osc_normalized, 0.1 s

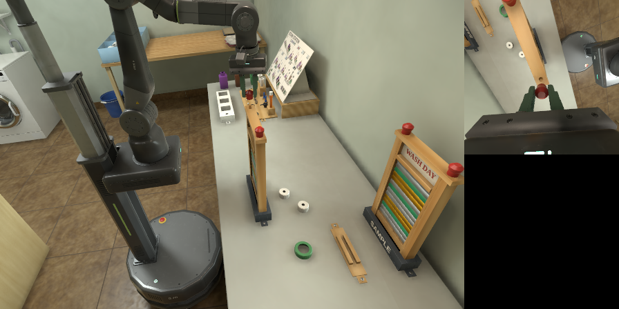R 475 -140 417, 0 0 -100, -97 26 0, 26. Base. Camera 358 -955 814, 4 78 -62, 99 -12 -9

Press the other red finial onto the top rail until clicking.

[-0.001, 0.002, -0.014, 0.000, 0.000, 0.000, 1.00, 0.000, 0.000, 0.000]
